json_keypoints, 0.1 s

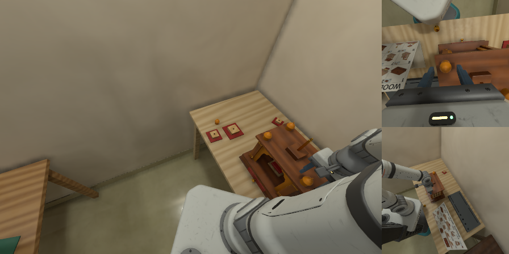R 256 -190 300, 0 0 -100, 79 62 0, 56. Base. Camera -6 169 819, 57 15 -81, 26 -97 0
{"arm": {"points": [256.1, -190.0, 420.4, 226.3, -213.1, 300.2, 286.2, -166.1, 300.5]}, "base": [0.0, 0.0, 0.000]}

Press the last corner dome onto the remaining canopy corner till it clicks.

{"arm": {"points": [266.1, -181.9, 449.2, 236.4, -205.1, 329.1, 296.1, -157.9, 329.4]}, "base": [0.1, 0.0, 0.000]}
